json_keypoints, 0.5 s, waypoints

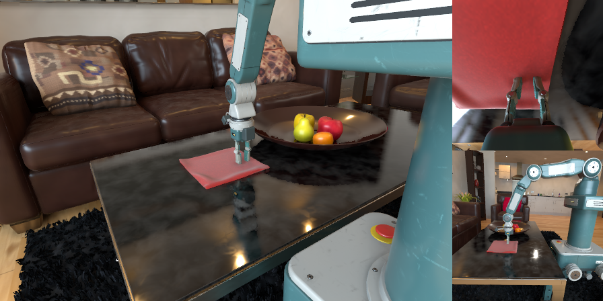R 554 -60 462, 0 -1 -100, 1 -100 1, 18. Base. Camera -49 347 790, 80 -46 -38, -52 -85 -5
{"arm": {"points": [554.0, -59.1, 582.0, 554.0, -40.8, 461.9, 554.2, -79.0, 462.2]}, "base": [0.0, 0.0, 0.000]}

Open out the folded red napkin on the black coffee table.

{"arm": {"points": [549.5, -70.5, 580.8, 549.2, -52.6, 460.6, 549.5, -90.8, 461.0]}, "base": [-0.1, 0.0, 0.000]}
